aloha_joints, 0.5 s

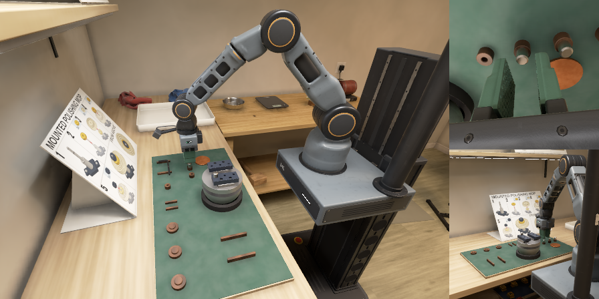R joints 15 35 101 0 44 -17, 509 -124 66, -1 0 -100, 2 -100 -1, 25. Torso joints 532. Base. Camera 552 580 526, -20 -83 -52, -97 22 2
[0.270, 0.608, 1.771, 0.004, 0.772, -0.294, 0.26, 0.532, 0.000, 0.000, 0.000]

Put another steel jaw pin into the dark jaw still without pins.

[0.266, 0.638, 1.770, 0.002, 0.742, -0.288, 0.26, 0.532, 0.000, 0.000, 0.000]
